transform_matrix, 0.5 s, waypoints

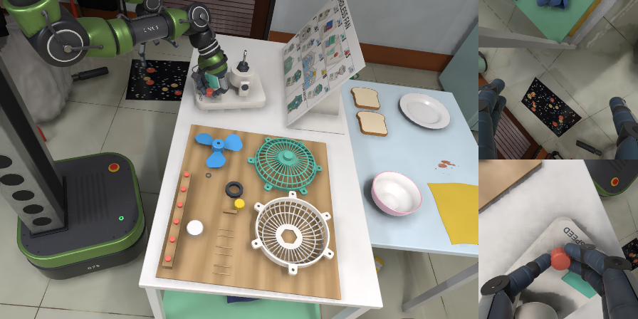R 514 -101 857, 2 9 -100, -65 76 6, 15, tips 0 -16 143, 12 16 146, -12 17 146. L 420 308 720, 37 11 -92, -89 -25 -39, 126, tips 0 75 145, 12 -74 147, -12 -74 147. Base. Camera 258 -885 1578, 28 55 -79, 94 -32 11
right matrix: -0.761 -0.649 0.020 0.514 -0.645 0.759 0.091 -0.101 -0.074 0.056 -0.996 0.857; gripper: 0.015; thumb: 0.000 -0.016 0.143; index: 0.012 0.016 0.146; middle: -0.012 0.017 0.146
left matrix: 0.269 -0.889 0.370 0.420 -0.963 -0.248 0.106 0.308 -0.002 -0.385 -0.923 0.720; gripper: 0.126; thumb: 0.000 0.075 0.145; index: 0.012 -0.074 0.147; middle: -0.012 -0.074 0.147
base: 0.000 0.000 0.000

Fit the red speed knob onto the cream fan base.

right matrix: -0.761 -0.648 0.021 0.514 -0.644 0.759 0.091 -0.102 -0.075 0.056 -0.996 0.848; gripper: 0.000; thumb: 0.000 0.002 0.135; index: 0.012 0.000 0.139; middle: -0.012 0.002 0.140
left matrix: 0.270 -0.889 0.371 0.420 -0.963 -0.247 0.108 0.307 -0.004 -0.386 -0.922 0.719
